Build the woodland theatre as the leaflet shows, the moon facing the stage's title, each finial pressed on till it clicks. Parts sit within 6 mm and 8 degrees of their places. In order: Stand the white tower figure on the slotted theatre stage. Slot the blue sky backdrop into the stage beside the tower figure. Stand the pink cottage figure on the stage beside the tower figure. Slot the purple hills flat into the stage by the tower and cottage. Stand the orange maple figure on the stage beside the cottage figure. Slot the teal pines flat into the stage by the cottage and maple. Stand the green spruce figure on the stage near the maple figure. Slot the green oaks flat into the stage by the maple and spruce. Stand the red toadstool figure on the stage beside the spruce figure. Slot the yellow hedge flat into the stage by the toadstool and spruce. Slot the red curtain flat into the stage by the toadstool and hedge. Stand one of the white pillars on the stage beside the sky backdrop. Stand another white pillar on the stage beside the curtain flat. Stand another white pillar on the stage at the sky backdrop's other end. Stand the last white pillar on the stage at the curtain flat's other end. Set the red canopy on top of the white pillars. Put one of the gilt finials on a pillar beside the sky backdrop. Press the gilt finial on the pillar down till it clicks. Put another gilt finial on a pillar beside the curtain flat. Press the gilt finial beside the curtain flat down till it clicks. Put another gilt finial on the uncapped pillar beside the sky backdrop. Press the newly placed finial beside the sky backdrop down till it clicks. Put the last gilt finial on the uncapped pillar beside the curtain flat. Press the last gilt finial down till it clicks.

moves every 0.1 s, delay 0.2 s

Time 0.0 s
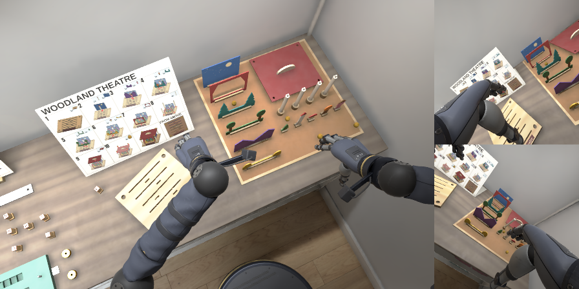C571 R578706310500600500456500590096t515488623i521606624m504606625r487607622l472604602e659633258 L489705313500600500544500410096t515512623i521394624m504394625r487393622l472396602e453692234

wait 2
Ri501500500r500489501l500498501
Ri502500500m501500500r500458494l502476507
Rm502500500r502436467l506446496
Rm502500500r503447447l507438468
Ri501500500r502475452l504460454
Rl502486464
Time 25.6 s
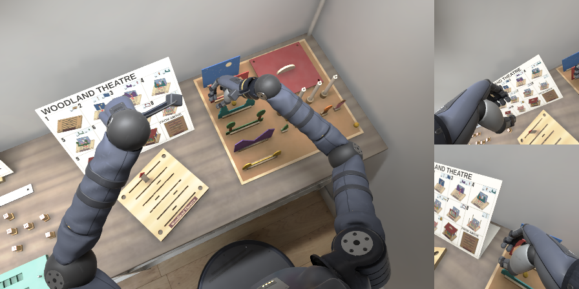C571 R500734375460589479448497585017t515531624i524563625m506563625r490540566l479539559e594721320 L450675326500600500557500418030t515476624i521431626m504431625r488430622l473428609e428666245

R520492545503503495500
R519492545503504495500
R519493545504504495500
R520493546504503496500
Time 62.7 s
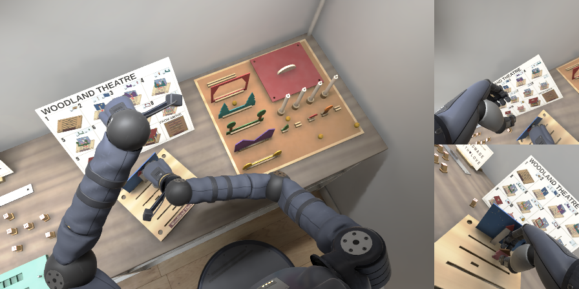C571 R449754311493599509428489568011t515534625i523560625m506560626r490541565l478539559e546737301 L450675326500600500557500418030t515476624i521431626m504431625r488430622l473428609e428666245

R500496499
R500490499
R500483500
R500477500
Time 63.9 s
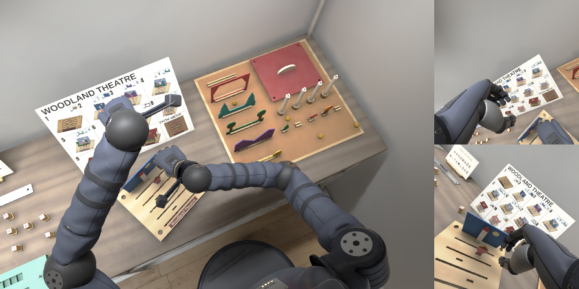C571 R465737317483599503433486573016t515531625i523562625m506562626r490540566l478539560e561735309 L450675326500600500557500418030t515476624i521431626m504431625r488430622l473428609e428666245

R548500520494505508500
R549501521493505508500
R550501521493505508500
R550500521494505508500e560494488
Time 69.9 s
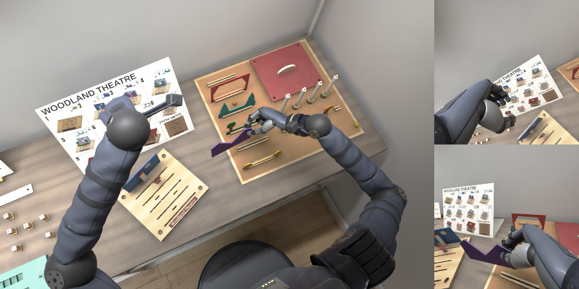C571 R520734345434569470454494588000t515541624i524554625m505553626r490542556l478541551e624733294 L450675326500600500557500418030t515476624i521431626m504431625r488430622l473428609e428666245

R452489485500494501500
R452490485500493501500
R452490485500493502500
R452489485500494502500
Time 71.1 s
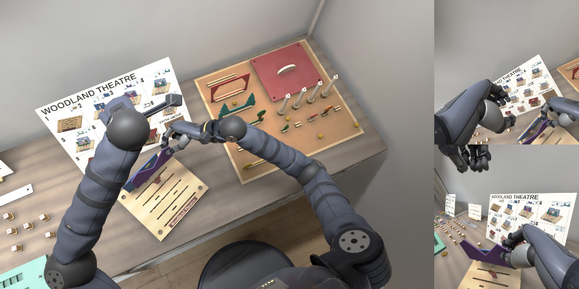C571 R461721325442566452431492572000t515541624i524554625m505553626r490542556l478541551e573736311 L450675326500600500557500418030t515476624i521431626m504431625r488430622l473428609e428666245

R493498497
hold
hold
hold
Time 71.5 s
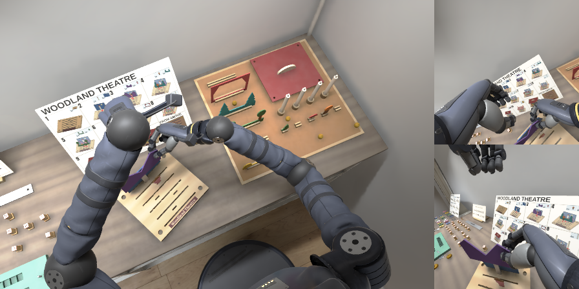C571 R454720322444566451429491570000t515541624i524554625m505553626r490542556l478541551e564734311 L450675326500600500557500418030t515476624i521431626m504431625r488430622l473428609e428666245

hold
R500505500501499500500
R501512500
R501522500t501519492i497490496m500489494r500501500l500501500
R501531500
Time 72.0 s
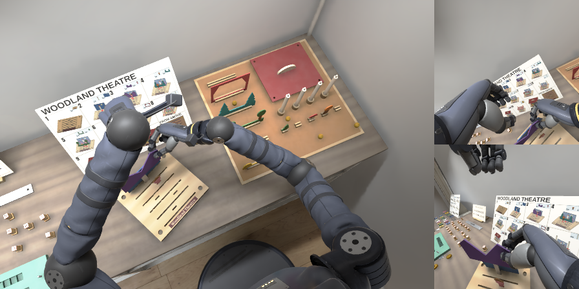C571 R454720322444567451429491569000t515541624i524554625m505553626r490542556l478541551e565735311 L450675326500600500557500418030t515476624i521431626m504431625r488430622l473428609e428666245

R501538500
R501540500
R500533499m499490495
R500525499
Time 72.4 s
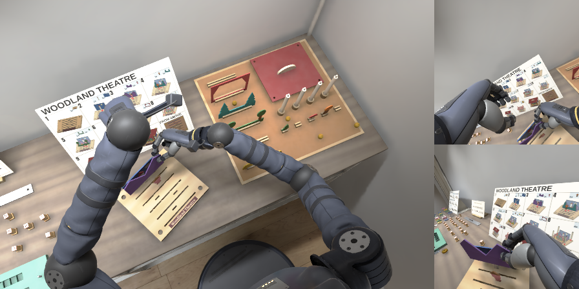C571 R454733322444567451428491569000t515541624i523554625m507553625r490543556l478542551e568740307 L450675326500600500557500418030t515476624i521431626m504431625r488430622l473428609e428666245

R500518500
R500512500
R501506500
hold
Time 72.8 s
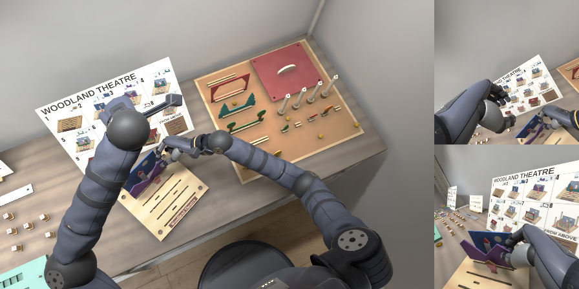C571 R454746322444567451428491569000t515541624i523554625m508553626r490543556l478542551e570744303 L450675326500600500557500418030t515476624i521431626m504431625r488430622l473428609e428666245

R500499500
hold
hold
hold
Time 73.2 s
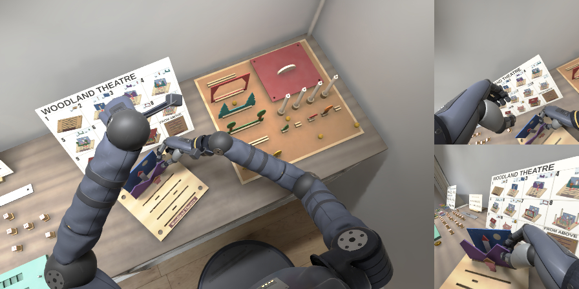C571 R455747322444567451428491569000t515541624i523554625m508553626r490543556l478542551e571744303 L450675326500600500557500418030t515476624i521431626m504431625r488430622l473428609e428666245

hold
hold
hold
R500501500
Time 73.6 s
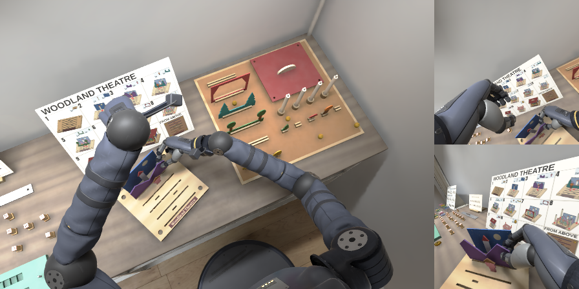C571 R455747322444567451428491569000t515541624i523554625m508553626r490543556l478542551e571744303 L450675326500600500557500418030t515476624i521431626m504431625r488430622l473428609e428666245

R499503501499500500500
R499504501498499500500
R499503501
R499502500
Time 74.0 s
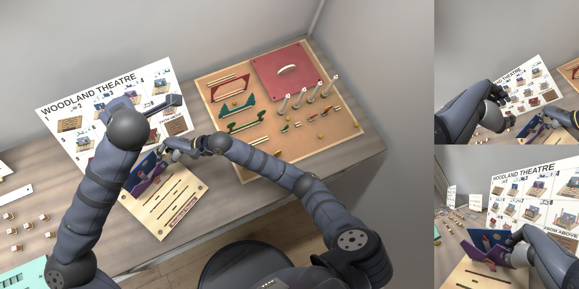C571 R454748322444566450428491569000t515541624i523554625m508553626r490543556l478542551e570744303 L450675326500600500557500418030t515476624i521431626m504431625r488430622l473428609e428666245

R499502500
R500502500
R500502500
R499502500
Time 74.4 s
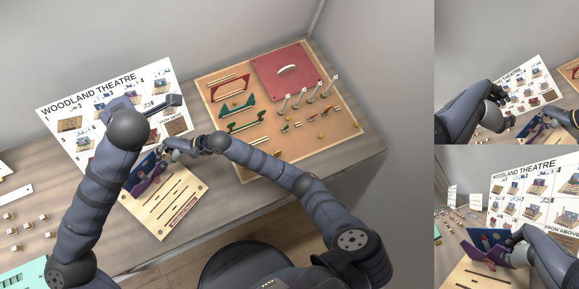C571 R454749323444566449428492569000t515541624i523554625m508553626r490543556l478542551e570744302 L450675326500600500557500418030t515476624i521431626m504431625r488430622l473428609e428666245

R499502500
R501502501
R502501502
hold
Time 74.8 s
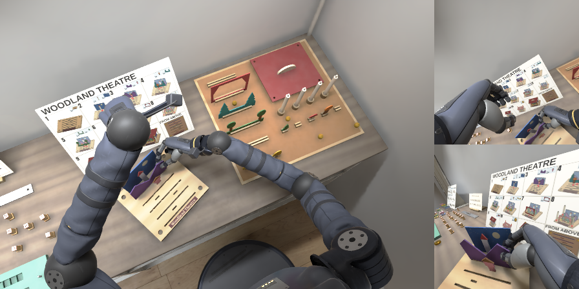C571 R454749323444566449428492569000t515541624i523554625m508553625r490543556l478542551e570744302 L450675326500600500557500418030t515476624i521431626m504431625r488430622l473428609e428666245

R501500500501500499500
R501501499502500498500
R499501499502500498500
R498501498502500499500
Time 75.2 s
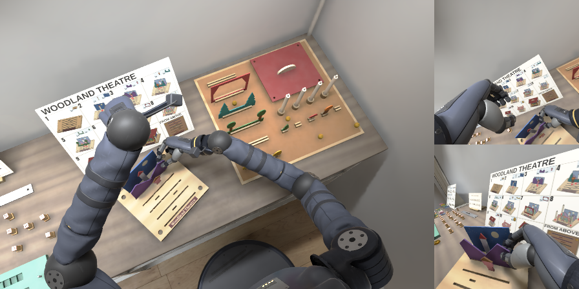C571 R454750323445567450428492569000t515541624i523554625m508553626r490543556l478542551e570744303 L450675326500600500557500418030t515476624i521431626m504431625r488430622l473428609e428666245

R498500498502500499500t502520492i499491496
hold
R500500499
hold
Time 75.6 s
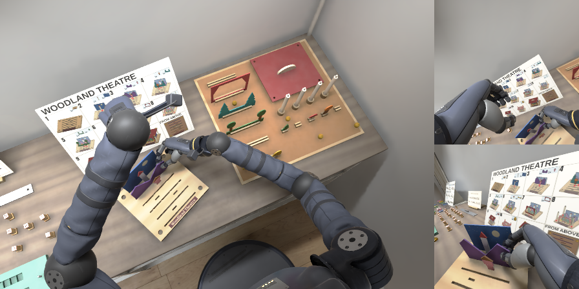C571 R454751323446569452428491568000t515541624i523554625m508553626r490543556l478542551e570744303 L450675326500600500557500418030t515476624i521431626m504431625r488430622l473428609e428666245

hold
hold
hold
hold
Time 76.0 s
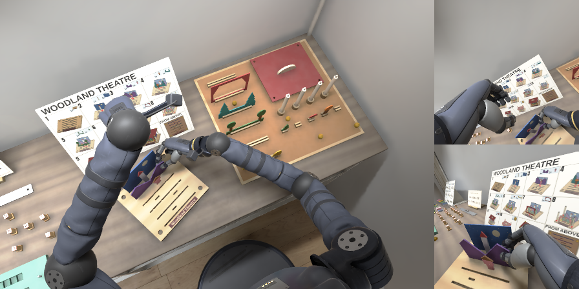C571 R454751323446569452428491568000t515541624i524554625m508553626r490543556l478542551e570744303 L450675326500600500557500418030t515476624i521431626m504431625r488430622l473428609e428666245

hold
hold
R500501500
R500503500
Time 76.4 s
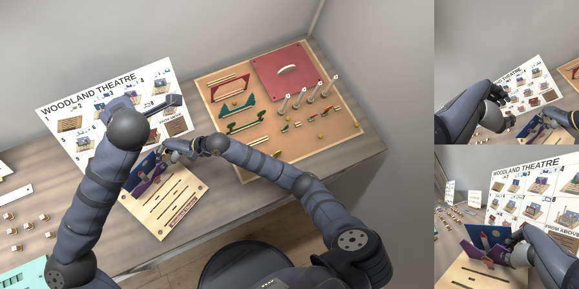C571 R454751323446569452428491568000t515541624i524554625m508553626r490543556l478542551e570744303 L450675326500600500557500418030t515476624i521431626m504431625r488430622l473428609e428666245

R500504500
R500503500t502515495i498494498m498492496
R500502500t500505498i499498499m499497498
Rt500499500i500501500m500501500
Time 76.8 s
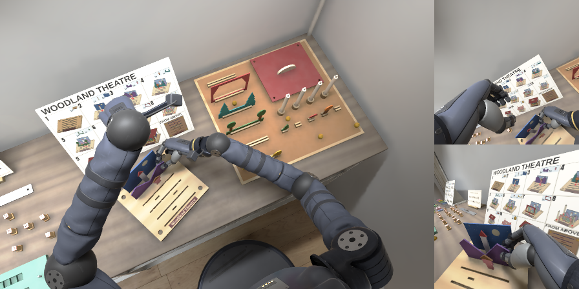C571 R454752323446569452428491568000t515541624i524554625m508553626r490543556l478542551e570744302 L450675326500600500557500418030t515476624i521431626m504431625r488430622l473428609e428666245

Rt500498500i500502500m501502500
Rt500497500i500503500m501503500
Rt500496500i500504500m500504500
Rt499495500i500505500m499506500r500498503l501498502
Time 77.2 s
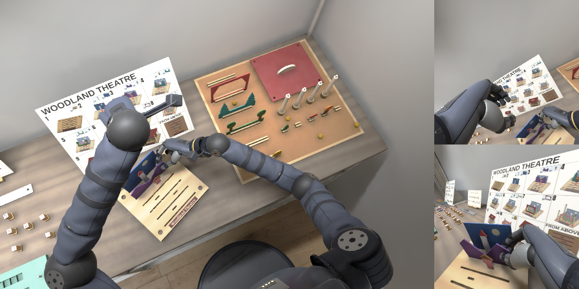C571 R454752323446569452428491568001t516539625i524556625m508555626r490543556l478542551e570744302 L450675326500600500557500418030t515476624i521431626m504431625r488430622l473428609e428666245

Ri500502500m499504500r500497504l500499503
Ri500501500r500499505l500499504
Rm499500500r500499503l500499503
Rr500500502l501498504
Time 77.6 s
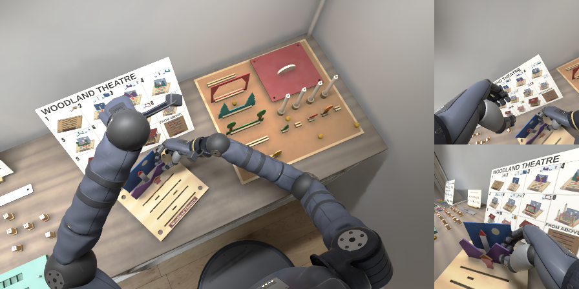C571 R454752323446569452428491568011t515534625i524560625m507560626r490541558l478541553e570744302 L450675326500600500557500418030t515476624i521431626m504431625r488430622l473428609e428666245

R501500499r500500502
R502499498r500500502l501499504
Rr500500502l501500502
Rr500500502
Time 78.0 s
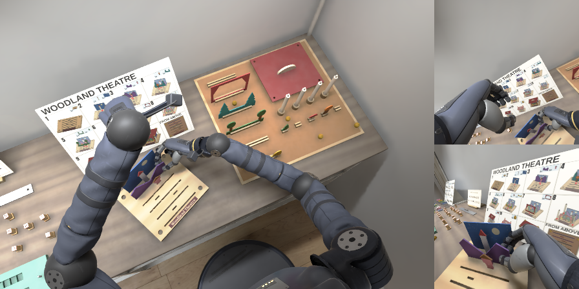C571 R454752322446569452428491568011t515534625i524560625m506560626r490541562l478539557e570744302 L450675326500600500557500418030t515476624i521431626m504431625r488430622l473428609e428666245

Rr500500502l500500501
Rr500500502
hold
hold
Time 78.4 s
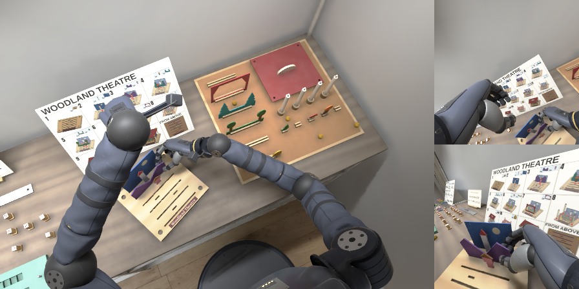C571 R454752322446569452428491568011t515534625i524560625m506560626r490541564l479539559e570744302 L450675326500600500557500418030t515476624i521431626m504431625r488430622l473428609e428666245

R500500500
hold
hold
hold
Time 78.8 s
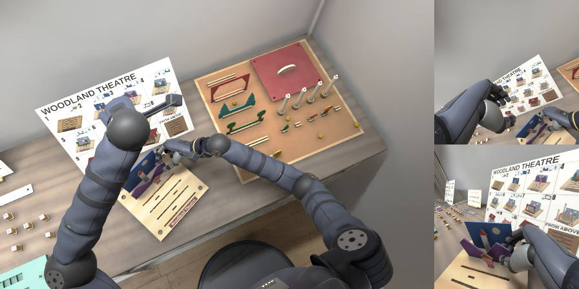C571 R454752322446569452428491568011t515534625i524560625m506560626r490541566l478539560e570744302 L450675326500600500557500418030t515476624i521431626m504431625r488430622l473428609e428666245

hold
hold
R503495503
R507490507
